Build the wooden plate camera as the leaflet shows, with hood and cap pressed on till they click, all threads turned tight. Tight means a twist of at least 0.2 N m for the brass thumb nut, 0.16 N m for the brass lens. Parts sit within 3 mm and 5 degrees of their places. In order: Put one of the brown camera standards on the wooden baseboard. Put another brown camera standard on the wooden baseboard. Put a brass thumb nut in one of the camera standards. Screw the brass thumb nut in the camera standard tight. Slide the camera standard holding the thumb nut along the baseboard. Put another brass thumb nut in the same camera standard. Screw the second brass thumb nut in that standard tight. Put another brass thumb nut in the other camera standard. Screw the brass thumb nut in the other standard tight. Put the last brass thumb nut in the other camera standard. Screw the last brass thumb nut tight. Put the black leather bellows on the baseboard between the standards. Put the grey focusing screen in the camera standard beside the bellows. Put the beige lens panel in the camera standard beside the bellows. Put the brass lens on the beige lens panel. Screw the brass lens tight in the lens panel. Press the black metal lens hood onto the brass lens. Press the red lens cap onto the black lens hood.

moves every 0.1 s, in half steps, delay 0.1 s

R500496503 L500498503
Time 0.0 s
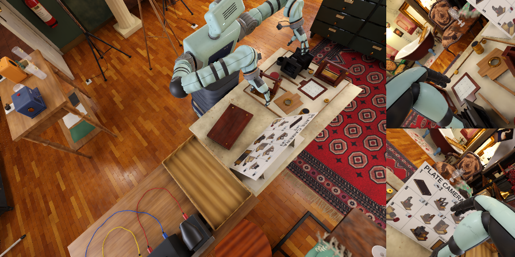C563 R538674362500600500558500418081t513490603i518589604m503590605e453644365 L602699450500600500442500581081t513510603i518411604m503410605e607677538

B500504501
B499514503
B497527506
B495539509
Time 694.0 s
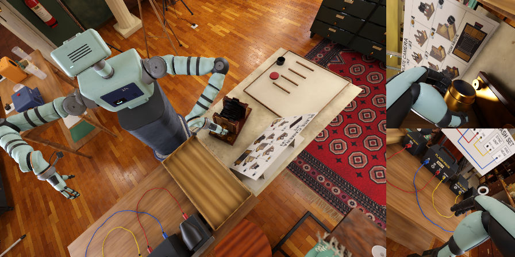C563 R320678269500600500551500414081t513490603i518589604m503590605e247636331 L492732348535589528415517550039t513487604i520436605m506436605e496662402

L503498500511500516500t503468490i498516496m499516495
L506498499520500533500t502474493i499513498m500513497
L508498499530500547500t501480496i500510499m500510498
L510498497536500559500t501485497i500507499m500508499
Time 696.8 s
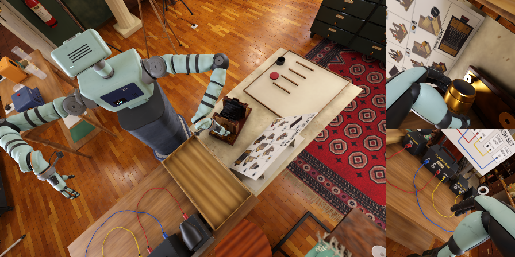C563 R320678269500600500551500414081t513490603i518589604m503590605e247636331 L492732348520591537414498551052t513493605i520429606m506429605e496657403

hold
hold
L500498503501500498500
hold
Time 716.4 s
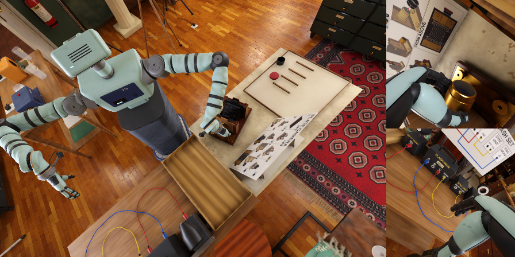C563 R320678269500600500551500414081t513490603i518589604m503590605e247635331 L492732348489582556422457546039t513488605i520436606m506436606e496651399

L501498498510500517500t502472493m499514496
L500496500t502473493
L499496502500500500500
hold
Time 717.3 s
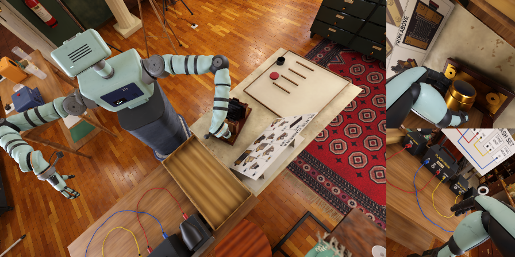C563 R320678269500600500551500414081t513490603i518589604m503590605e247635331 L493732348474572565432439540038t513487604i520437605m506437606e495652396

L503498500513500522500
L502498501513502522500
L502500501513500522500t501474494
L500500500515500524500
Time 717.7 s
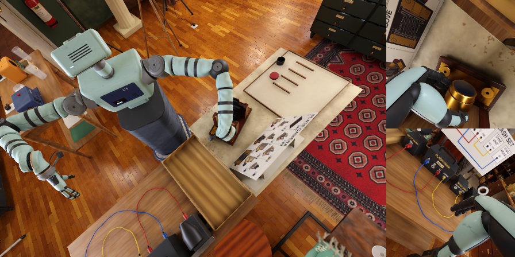C563 R320678269500600500551500414081t513490603i518589604m503590605e247635331 L493732348463559571444424534038t513487604i521437605m506437605e495655392

L500500500515500524500
L503500500513500522500
L502500501513500520500
L500500500511500516500
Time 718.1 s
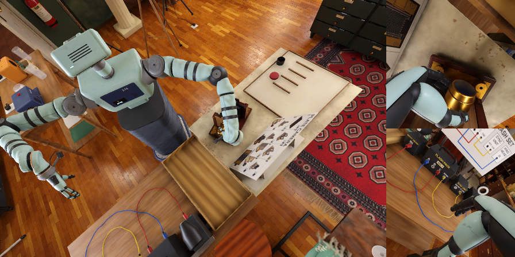C563 R320678269500600500551500414081t513490603i518589604m503590605e247635331 L493732348453544577459412525038t514487605i520437605m506437605e493660386

L499498502507502510500t501473493i498513498m499513497
hold
hold
hold
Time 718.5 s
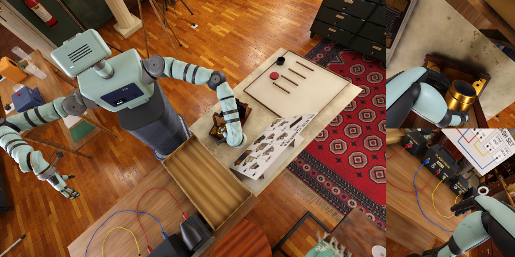C563 R320678269500600500551500414081t513490603i518589604m503590605e247635331 L493732348451536579466408521038t514487605i520437605m506437605e491662383

Lt500486498i500507499m500507499
Lt500501500i500501500m500501500
Li500499500m500499500
Lt500501500i500498500m500498500
L499496502t500501500i500498500m500498500
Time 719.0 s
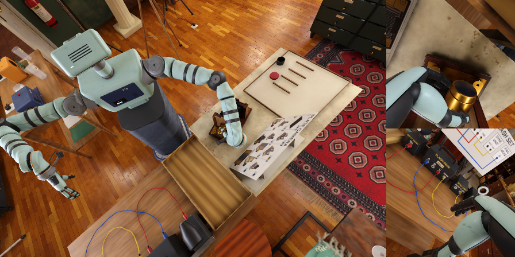C563 R320678269500600500551500414081t513490603i518589604m503590605e247635331 L493732348451536579466408520041t514489605i520435606m506435606e491662383

Lt500503500i500498500m500498500
Lt499505500i500494500m500494500
Lt499504500
Lt499502500i500497500
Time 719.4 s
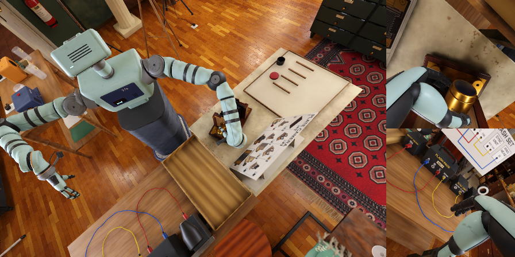C563 R320678269500600500551500414081t513490603i518589604m503590605e247635331 L493732347451536579466408520049t514492605i520430606m506431606e491662382

Lt499500500m500499500
L498496503494500491500
L498494503484500475500
L496490505474498458500
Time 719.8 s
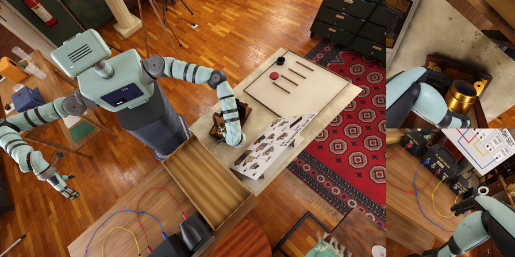C563 R320678269500600500551500414081t513490603i518589604m503590605e247635331 L493732347453541578461411523052t513493605i520429606m506428606e492661384

L495488506466498445500
L492488507461500438500
L491490506461500436500
L491494506463500440500
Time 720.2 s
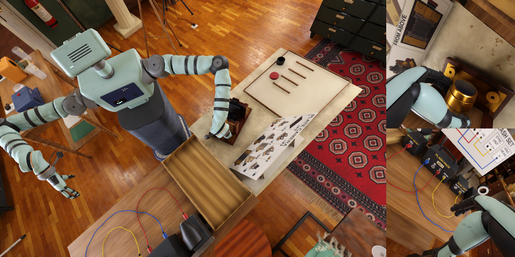C563 R320678269500600500551500414081t513490603i518589604m503590605e247635331 L493732348478575563429444542052t513493605i520429606m506429606e495652396

L492496507465502444500
L494496505473500460500
L496496502486500482500
hold
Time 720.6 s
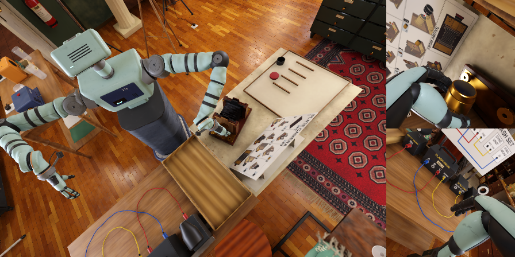C563 R320678269500600500551500414081t513490603i518589604m503590605e247636331 L492732348508589544415482550052t513493605i520429606m506429606e496650400

hold
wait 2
Lt500496500i500505500m500506500
Lt500490500i500510500m500512500
Lt500490500i500511500
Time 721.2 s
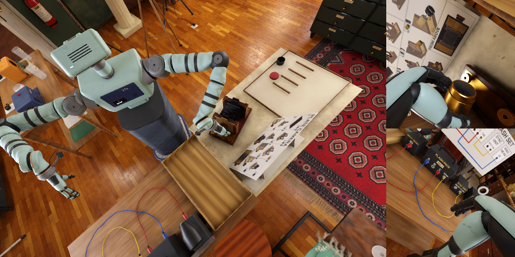C563 R320678269500600500551500414081t513490603i518589604m503590605e247635331 L492732348508589544415483551050t513493605i520430606m506430606e496650400

Lt500498500i500505500
Lt500493499i499504499m499505498
Lt502475494i499511497m499513495
Lt504460486i498519495m499519492
Lt505457483i498521494m499521491
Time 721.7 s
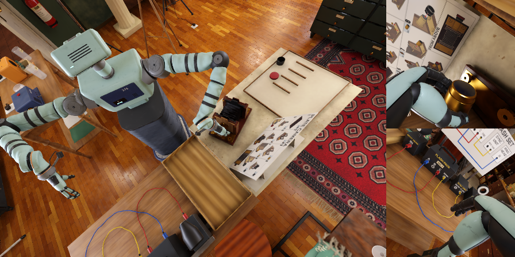C563 R320678269500600500551500414081t513490603i518589604m503590605e247635331 L492732348508589544416483551038t513488605i520437605m505437606e496650400

L500496500503500502500t505456481i498523493m499524490
L503496500507500508500t504457482
L503496500508500513500t504461485i498521494m499522492
L501498498510500520500t502465488i497518495m499519493
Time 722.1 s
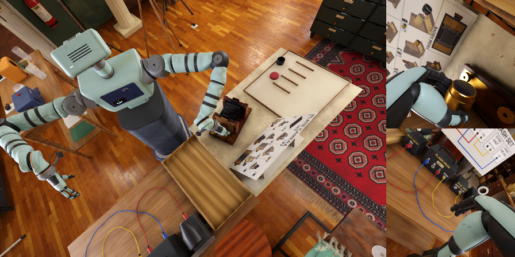C563 R320678269500600500551500414081t513490603i518589604m503590605e247635331 L492732348505588547416478550037t513487605i521438605m506438605e496650400

L501498498513500522500t501471492i497515497m499515495
L501498498513500522500t500479495i498510498m500511497
L500498500513500522500t500483497i499508499m500509498
L502498501515498524500t500485497i500507499m501508498
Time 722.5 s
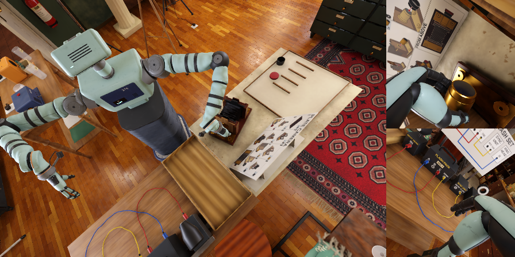C563 R320678269500600500551500414081t513490603i518589604m503590605e247635331 L493732348491583555421461548038t513488605i520438605m505438605e496650400

L502498501513498522500t500480496i500509498m500510497
L500496500512500521500t500473493i499513497m500513496
L500496500509500514500t501464488i498517495m499518494
L500496500505500506500t502459485i498519495m499520493
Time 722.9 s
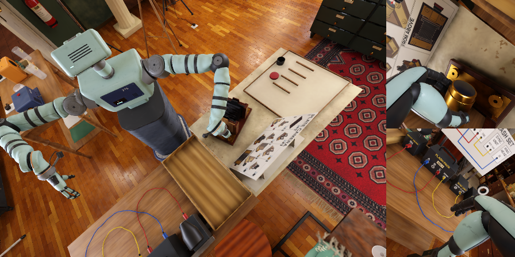C563 R320678269500600500551500414081t513490603i518589604m503590605e247635331 L493732348480576561428446544038t514488605i520438605m505438605e496651398

Lt502459484i498520494
hold
Lt501462487i498519495m501519494
Lt500480496i499510498m501510498
Lt501500500i501500500m499500500
Lt500501500i500499500m499499500
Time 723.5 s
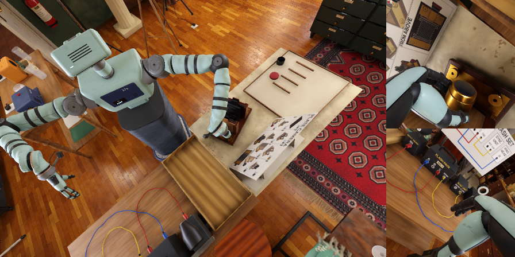C563 R320678269500600500551500414081t513490603i518589604m503590605e247635331 L493732348478575563429444543038t514488605i520438605m505438605e495651397

Lt500501500i500498500m499499500
Lt500501500i500498500m500498500
Lt500502500i500498500m500498500
Lt500506499i500492500m500491500
Lt499506499i500491500m501490500
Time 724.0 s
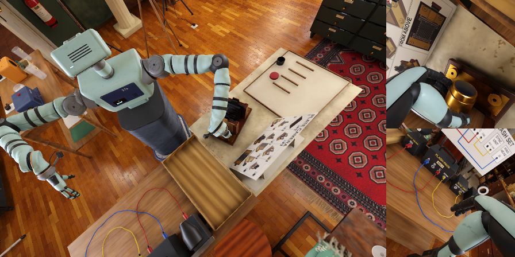C563 R320678269500600500551500414081t513490603i518589604m503590605e247635331 L493732348478574563430443542044t514492605i520434605m504435605e495651397

Lt499504500i500494500m501493500
Lt499501500
Li500499500
Lt500499500
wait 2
L497490498495500494500
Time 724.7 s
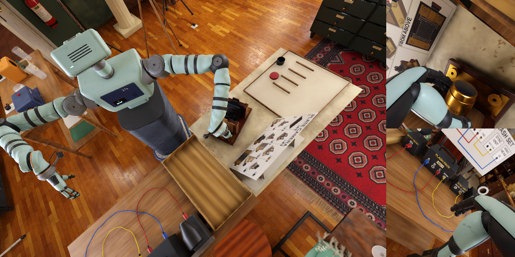C563 R320678269500600500551500414081t513490603i518589604m503590605e247635331 L493732348478574563430443542057t513496604i520426605m505427605e495651397

L494484491491500486500
L494482488489500482500
L494480485489500482500
L494478485488500479500
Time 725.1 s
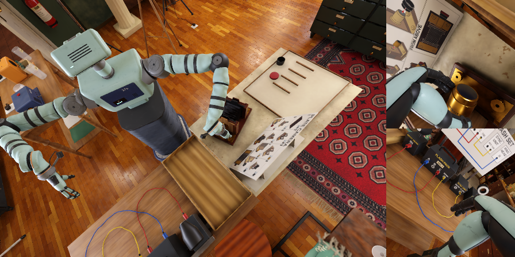C563 R320678269500600500551500414081t513490603i518589604m503590605e247635331 L492729345486580558424454546056t513496604i520426605m505427605e495650397

L490474487488500476500
L486466489485500474500
L483458490482502471500
L480452487480506473500
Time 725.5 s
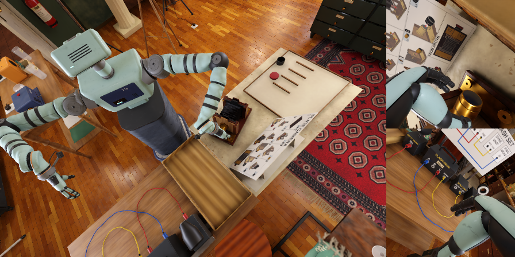C563 R320678269500600500551500414081t513490603i518589604m503590605e247635331 L490723342502587549417474550056t513496604i520426605m505427605e495648396

L478452486480510477500
L481458488480520490500
L484464491483528502500
L484466491487530508500
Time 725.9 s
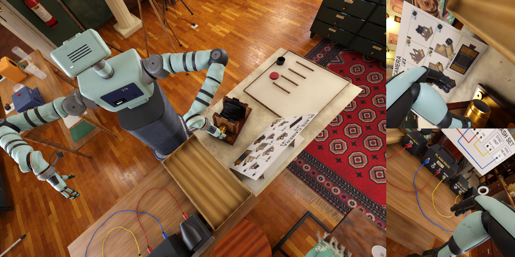C563 R320678269500600500551500414081t513490603i518589604m503590605e247635331 L487714338518592534422493562056t513496604i520426605m505427605e495644398

L487468490486532509500
L487470490486532512500
L486470489488530513500
L486468489488530513500
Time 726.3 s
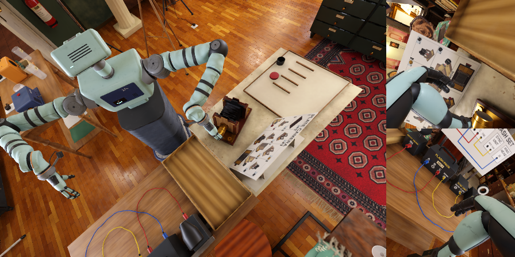C563 R320678269500600500551500414081t513490603i518589604m503590605e247635331 L483708335517597520439495579056t513496604i520426605m505427605e495641407

L487468490488532513500
L487468490488532516500
L487468490490532517500
L488470489491530516500
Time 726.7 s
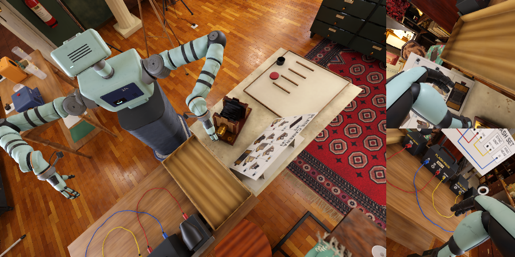C563 R320678269500600500551500414081t513490603i518589604m503590605e247636331 L481702332512599509457497590056t513496604i520426605m505427605e494637416

L488472489492528514500
L492476491493522512500
L495482494496516509500
L497488498498510506500
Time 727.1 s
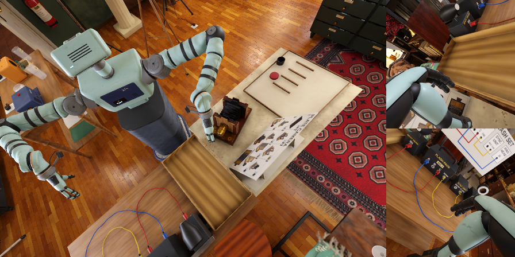C563 R320678269500600500551500414081t513490603i518589604m503590605e247636331 L478696329502600501478500598056t513496604i520426605m505427605e493634420

hold
hold
hold
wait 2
B498505501
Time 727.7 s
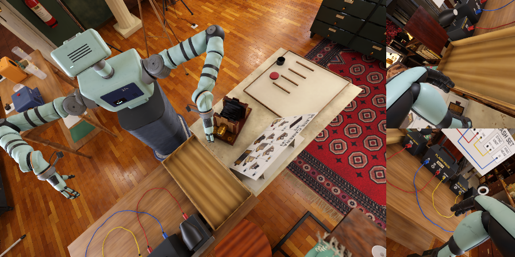C563 R320678269500600500551500414081t513490603i518589604m503590605e247636331 L478695328500600500481500598056t513496604i520426605m505427605e493634421

B496514504
B493524507
B490534510
B487543513
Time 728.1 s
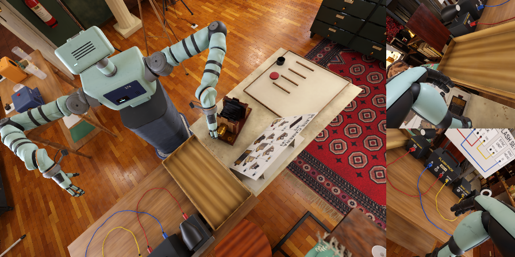C563 R325679271501600500552500415081t513490603i518589604m503590605e252635334 L482695333501600501480500598056t513496604i520426605m505427605e497634427

B484550515
B482555517
B481559518
B481562519
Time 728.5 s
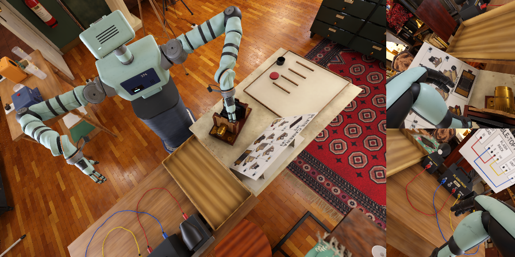C563 R350678285500600500556500417081t513490603i518589604m503590605e273635343 L504695353500600500476500597056t513496604i520426605m505427605e514634447

B480563519
B480562519
B481561518
B483557517
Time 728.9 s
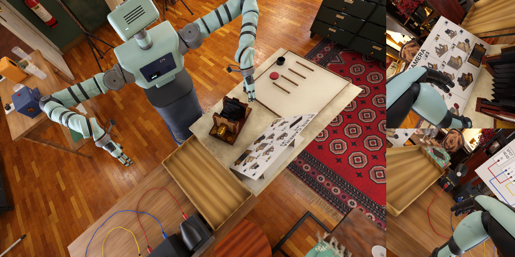C563 R383678305500600500561500421081t513490603i518589604m503590605e299635356 L532695383500600500470500595056t513496604i520426605m505427605e534634474

B484551515
B486543513
B489535511
B492526508
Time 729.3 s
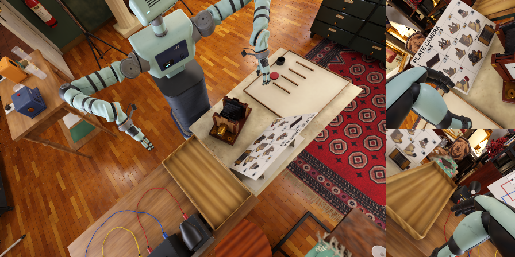C563 R405678321500600500565500424081t513490603i518589604m503590605e320636368 L551696405500600500465500594056t513496604i520426605m505427605e549634496

B495517505
hold
B499506502
L494496498 B499514504
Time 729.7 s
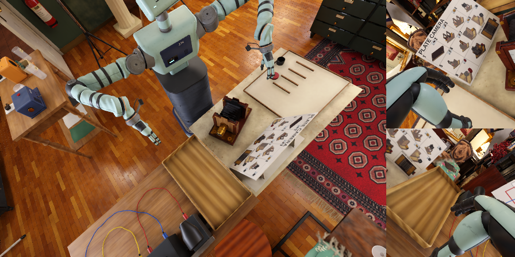C563 R412678325500600500566500425081t513490603i518589604m503590605e328636373 L556696412500600500464500593056t513496604i520426605m505427605e554634505

B497525507
B495535510
B494544513
B494552515
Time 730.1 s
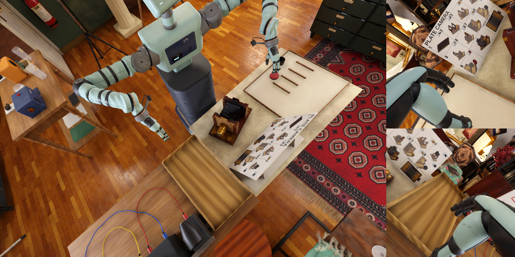C563 R421679330501600500567500426081t513490603i518589604m503590605e338636377 L564695419501600501462500593056t513496604i520426605m505427605e561634514

B493558517
B492562518
B491565518
B491566519
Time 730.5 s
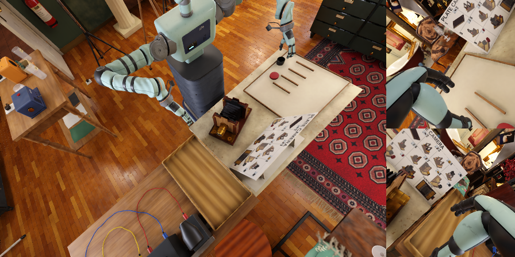C563 R448678346500600500571500429081t513490603i518589604m503590605e362636389 L586695443500600501458500591056t513496604i520426605m505427605e578634537

B491565519
B491562518
B492558517
B494552515
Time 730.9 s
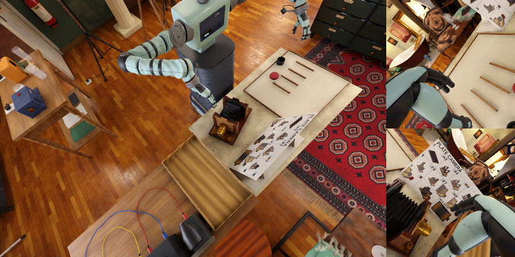C563 R481678369500600500575500434081t513490603i518589604m503590605e388635404 L612696474500600500452500588056t513496604i520426605m505427605e596634564

B495544513
B495535510
B496526507
B498516505
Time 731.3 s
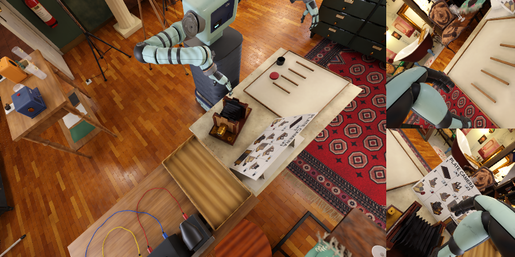C563 R499678383500600500578500437081t513490603i518589604m503590605e407636415 L626696493500600500449500586056t513496604i520426605m505427605e608634583

hold
hold
hold
hold
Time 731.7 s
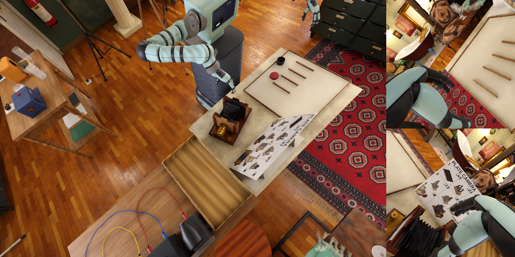C563 R501678384500600500578500437081t513490603i518589604m503590605e410636417 L628695495500600500448500586056t513496604i520426605m505427605e610634587

hold
hold
hold
hold
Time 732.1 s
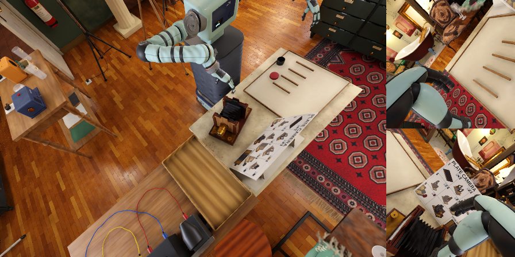C563 R501678384500600500578500437081t513490603i518589604m503590605e410636417 L628695495500600500448500586056t513496604i520426605m505427605e610634587

hold
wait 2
Ri501500500m501500500
Ri502500500
Rm502500500
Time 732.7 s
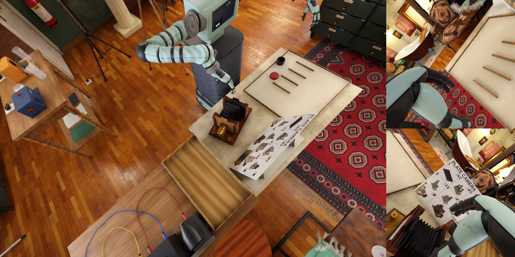C563 R501678384500600500578500437081t513490603i518589604m504590605e410636417 L628695495500600500448500586056t513496604i520426605m505427605e610634587

hold
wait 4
R508502506506502495500
R526512515518504483500
R548520526534508471500e513536480
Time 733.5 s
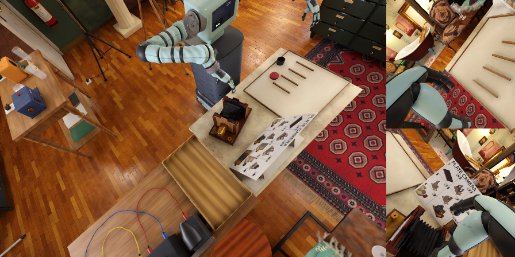C563 R502679385502600502578500437081t513490603i520589604m506590605e411636416 L628695495500600500448500586056t513496604i520426605m505427605e610634587

R572526541553514460500e522550471
R595526554571520448500e532566464
R612520564590526443500e546584462
R626508569612532441500e555600464
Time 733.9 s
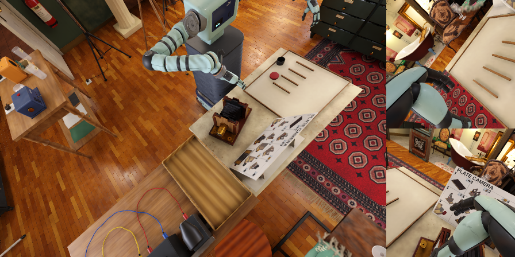C563 R518684394531587538571505430081t513490603i520589604m506590605e415647411 L628695495500600500448500586056t513496604i520426605m505427605e610634587

R634498568633536442500e571608468
R636494562650538450500e585616476
R635496554664540461500e598618489
R634512545676538475500e612616504
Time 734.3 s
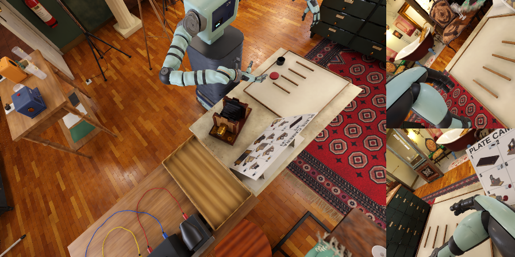C563 R548682410568507573562548438081t513490603i520589604m506590605e431670404 L628695495500600500448500586056t513496604i520426605m505427605e610634587

R631538548681534488500
R626570562682530501500
R616596585675526514500
R603616612662524524500e626570562
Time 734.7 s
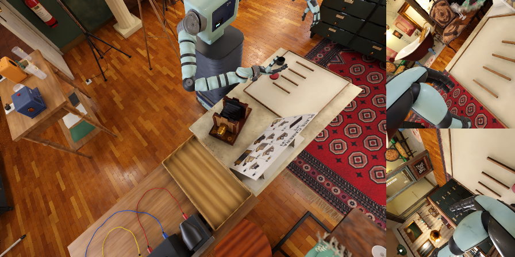C563 R574686418577439517561579507081t513490603i520589604m506590605e456694408 L628695495500600501448500586056t513496604i520426605m505427605e610634587

R585624644649522532500e621550568
R561616666631520538500e612536574
R536604675612518544500e598524576
R514586671590516543500e584514571
